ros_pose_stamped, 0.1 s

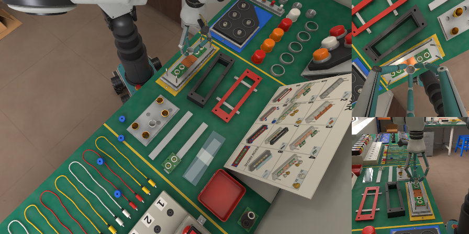R 345 155 893, 0 -1 -100, -64 -77 1, 24, tips 0 -18 200, 16 9 199, -16 10 199. Base. Camera 757 -139 1483, -31 17 -93, 50 87 -1
pose: {position: {x: 0.3453, y: 0.1548, z: 0.8927}, orientation: {x: 0.941, y: -0.339, z: 0.001, w: 0.004}}
gripper: {position: 0.0244}
thumb: {thumb_x: 0.0000, thumb_y: -0.0177, thumb_z: 0.1996}
index: {index_x: 0.0164, index_y: 0.0093, index_z: 0.1993}
middle: {middle_x: -0.0164, middle_y: 0.0099, middle_z: 0.1992}
base: {forward: 0.0000, left: 0.0000, turn_left: 0.000}

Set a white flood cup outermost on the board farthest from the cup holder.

pose: {position: {x: 0.3180, y: 0.2153, z: 0.8870}, orientation: {x: 0.941, y: -0.338, z: 0.000, w: 0.000}}
gripper: {position: 0.0098}
thumb: {thumb_x: 0.0000, thumb_y: -0.0150, thumb_z: 0.1989}
index: {index_x: 0.0132, index_y: 0.0067, index_z: 0.1981}
middle: {middle_x: -0.0137, middle_y: 0.0086, middle_z: 0.1983}
base: {forward: 0.0001, left: 0.0002, turn_left: 0.000}
